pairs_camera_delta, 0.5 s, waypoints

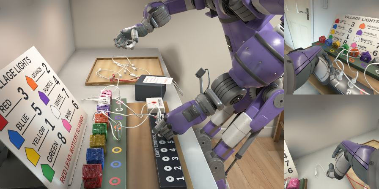R -85 -191 1134, -37 89 -26, -85 -20 49, 12, tips 17 28 106, 18 67 108, 6 43 74, -10 41 66. L 49 102 770, -52 50 69, 66 -29 70, 1, tips 20 -34 106, 19 -56 107, 7 -45 63, -10 -44 56. Base. Camera 465, -1 -92 -40

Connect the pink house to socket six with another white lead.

R: position x=-1 y=+0 z=+0 grip=-1 thumb thumb_x=+0 thumb_y=+0 thumb_z=+0 index index_x=+0 index_y=+0 index_z=+0 middle middle_x=-1 middle_y=+0 middle_z=+0 ring ring_x=+0 ring_y=+0 ring_z=-1 | L: position x=+2 y=+6 z=+4 rotation rx=+0.3 ry=+0.3 rz=-0.4 grip=-1 thumb thumb_x=-1 thumb_y=-20 thumb_z=-12 index index_x=+5 index_y=+20 index_z=-15 middle middle_x=+0 middle_y=+0 middle_z=+0 ring ring_x=+0 ring_y=+0 ring_z=+0 | base forward=+0 left=+0 turn_left=+0.0
